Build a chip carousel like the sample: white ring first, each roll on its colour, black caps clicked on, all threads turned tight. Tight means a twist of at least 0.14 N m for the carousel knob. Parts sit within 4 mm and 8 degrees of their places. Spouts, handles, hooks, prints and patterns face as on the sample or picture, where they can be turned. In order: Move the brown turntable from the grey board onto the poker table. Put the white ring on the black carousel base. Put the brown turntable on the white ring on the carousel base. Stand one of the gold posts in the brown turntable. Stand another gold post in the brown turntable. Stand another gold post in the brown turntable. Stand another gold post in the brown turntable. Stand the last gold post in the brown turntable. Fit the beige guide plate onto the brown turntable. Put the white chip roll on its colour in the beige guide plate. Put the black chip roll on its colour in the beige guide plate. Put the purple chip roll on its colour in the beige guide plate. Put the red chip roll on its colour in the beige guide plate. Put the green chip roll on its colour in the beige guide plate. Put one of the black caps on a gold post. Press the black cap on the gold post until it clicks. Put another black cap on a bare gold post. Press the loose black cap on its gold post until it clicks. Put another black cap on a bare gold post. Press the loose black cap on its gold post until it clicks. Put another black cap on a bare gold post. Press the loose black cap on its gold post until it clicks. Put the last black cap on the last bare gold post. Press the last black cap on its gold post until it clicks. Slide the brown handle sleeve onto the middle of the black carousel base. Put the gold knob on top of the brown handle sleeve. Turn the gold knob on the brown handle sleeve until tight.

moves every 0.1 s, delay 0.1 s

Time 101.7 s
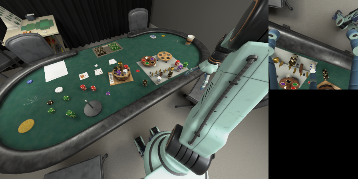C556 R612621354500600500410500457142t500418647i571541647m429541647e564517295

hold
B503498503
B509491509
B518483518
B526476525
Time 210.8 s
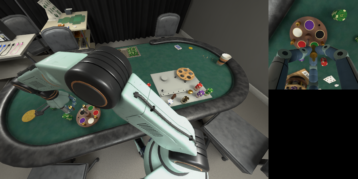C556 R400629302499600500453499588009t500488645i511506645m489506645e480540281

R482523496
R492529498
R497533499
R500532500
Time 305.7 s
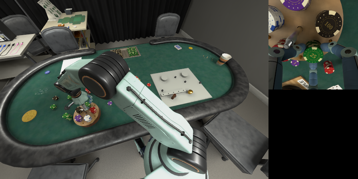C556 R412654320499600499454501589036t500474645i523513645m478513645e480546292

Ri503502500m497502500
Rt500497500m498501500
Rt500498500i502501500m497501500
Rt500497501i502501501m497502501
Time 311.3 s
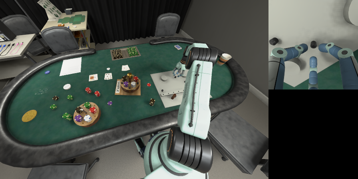C556 R608667407500600500452500588027t500478646i519511647m481511647e576568336

R500517500
R500513500
R500507500
hold
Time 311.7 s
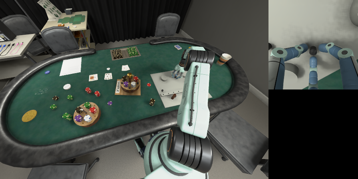C556 R608673407500600500452500588027t500478646i519511647m481511647e576571337

hold
Rt500504500i496497500m505497500
hold
Rt500505500i495497500
Rt500505500i495497500m505497500
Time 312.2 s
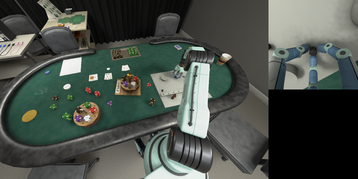C556 R608673407500600500452500588019t500482646i515509647m486509647e576571337

Rt500504500i495498500
Rt500501500i498499499m502499499
Rt500509495i487493492m513492492
Rt500518490i477487483m523486483
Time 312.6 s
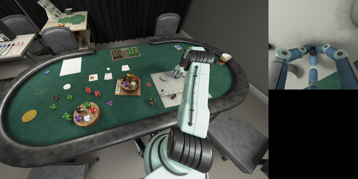C556 R608673407500600500452500588013t500485646i512507646m488507647e576571337

R500497500t500520488i475486481m525486481
R500491500t500520488i474485481m526485480
R500484500t500522486i472484478m528485478
R500479500t500523485i471483476m530484476
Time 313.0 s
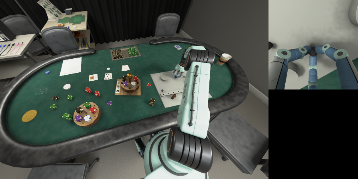C556 R608670407500600500452500588010t500486645i511507645m489506645e576569336

R500479500t500524485i470482475m531483475
R500483500t500524485i469481474m531483474
R500488500t500525484i468481473m532482473
hold
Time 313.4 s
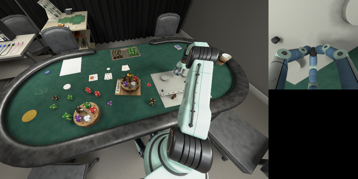C556 R608662407500600500452500588010t500487645i511507645m489506645e576565335

hold
hold
R496489498
R490478494
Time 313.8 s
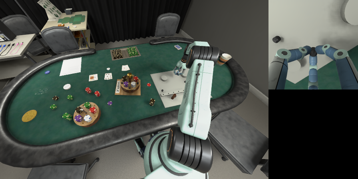C556 R607660407500600500452500588010t500487645i511507645m489506645e575563334

R477475486500499500500
R465480479500497500500
R457487474500497500500
R453493472499497500500
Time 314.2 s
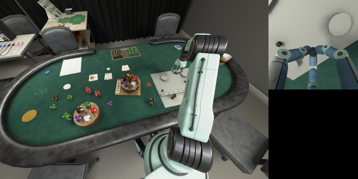C556 R594652399500600501449500586010t500487645i511507645m489506645e566547328

R453497471499496500500
R453498470500496500500
R453498471500496500500
R452498471499497500500
